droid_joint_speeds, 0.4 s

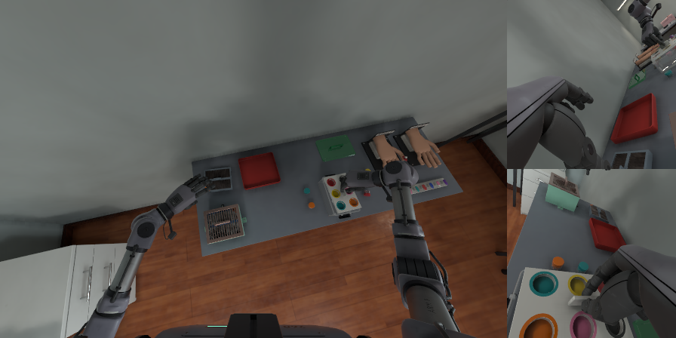R joints 10 36 80 73 -90 -77, 417 -412 120, -10 4 -99, 28 96 1, 0, tips 15 40 124, 21 54 125, 5 45 63, -12 43 56, -28 40 51. L joints -25 29 122 81 -37 -65, 384 206 190, 45 -38 -81, -50 65 -58, 96, tips 15 12 123, 26 -105 124, 5 -106 125, -16 -106 122, -40 -102 103. Torso joints 560. Base. Head 0 69. Camera 216 0 898, 36 0 -93, 0 -100 0

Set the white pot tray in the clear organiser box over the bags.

[0.01, -0.08, -0.22, -0.05, 0.16, -0.14, 1.00, 0.000, 0.000, 0.000, 0.000, 0.000, 0.000, 0.000, 0.000, 0.000, 0.000, 0.000, 0.000, 0.000, 0.000, 0.000, 0.00, 0.00, 0.00, 0.00, 0.00, 0.00, 0.00, 0.000, 0.000, 0.000, 0.000, 0.000, 0.000, 0.000, 0.000, 0.000, 0.000, 0.000, 0.000, 0.000, 0.000, 0.000, 0.000, 0.000, 0.000, 0.000, 0.00, 0.00]
